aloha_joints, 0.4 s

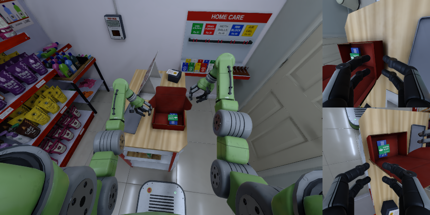R joints 6 29 67 12 78 -144 -25, 618 -169 1104, -4 33 -94, 13 94 32, 28, tips 19 -22 147, 18 22 146, -18 22 146, -18 -22 146. L joints 8 3 70 29 80 -134 -48, 555 141 997, -4 -49 -87, 12 86 -49, 28, tips 19 22 147, 18 -22 147, -18 -22 147, -18 22 146. Torso joints 790. Base. Head 5 52. Camera 110 7 1630, 62 5 -79, 8 -100 0
[0.135, 0.051, 1.214, 0.507, 1.392, -2.346, -0.839, 0.22, 0.019, 0.022, 0.147, 0.018, -0.022, 0.147, -0.018, -0.022, 0.147, -0.018, 0.022, 0.146, 0.102, 0.508, 1.161, 0.218, 1.356, -2.518, -0.430, 0.22, 0.019, -0.022, 0.147, 0.018, 0.022, 0.146, -0.018, 0.022, 0.146, -0.018, -0.022, 0.146, 0.790, 0.000, 0.000, 0.000, 0.079, 0.901]

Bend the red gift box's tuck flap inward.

[0.119, -0.010, 1.131, 0.489, 1.307, -2.065, -0.958, 0.22, 0.019, 0.023, 0.147, 0.018, -0.021, 0.146, -0.018, -0.022, 0.146, -0.018, 0.022, 0.146, 0.195, 0.768, 0.930, 0.072, 1.512, -2.444, -0.034, 0.22, 0.019, -0.023, 0.146, 0.018, 0.021, 0.146, -0.018, 0.022, 0.146, -0.018, -0.022, 0.146, 0.785, 0.000, 0.000, 0.000, 0.078, 0.901]
